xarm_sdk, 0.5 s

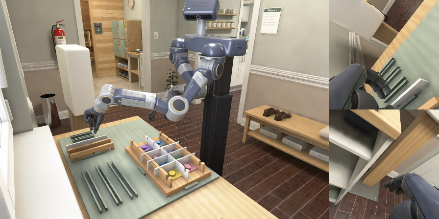R 212 -240 786, 0 0 -100, 100 0 0, 96, tips 15 -12 123, 21 106 124, 4 106 125, -13 107 122, -28 104 102. L 668 151 966, 28 7 -96, -25 97 -1, 18, tips 15 -30 124, 23 -64 125, 6 -63 125, -10 -40 66, -22 -39 59. Base. Camera 656 1145 1448, -31 -87 -37, -94 33 1
right.set_servo_cartesian([211.5, -240.3, 785.7, -179.8, 0.0, 89.8])
right.set_gripper_position(850)
right.move_thumb(15.0, -12.1, 123.1)
right.move_index(21.1, 105.7, 124.2)
right.move_middle(3.9, 106.3, 125.3)
right.move_ring(-12.5, 106.7, 121.6)
right.move_little(-28.1, 104.4, 102.2)
left.set_servo_cartesian([667.9, 151.1, 966.1, -179.6, 16.9, -165.4])
left.set_gripper_position(159)
left.move_thumb(14.6, -30.3, 124.0)
left.move_index(23.4, -63.6, 125.1)
left.move_middle(6.4, -63.0, 124.8)
left.move_ring(-9.9, -40.2, 65.8)
left.move_little(-21.7, -38.8, 59.2)
base.move(0.0, 0.0, 0.0)

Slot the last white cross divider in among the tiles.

right.set_servo_cartesian([211.4, -240.2, 785.7, -179.8, 0.0, 89.8])
left.set_servo_cartesian([681.8, 142.5, 944.2, -179.9, 17.3, -165.4])
left.set_gripper_position(160)
left.move_thumb(14.5, -30.4, 124.0)
left.move_index(23.4, -64.3, 125.0)
left.move_ring(-10.3, -40.6, 65.1)
left.move_little(-21.3, -38.7, 58.3)
base.move(-0.2, 0.0, 0.0)
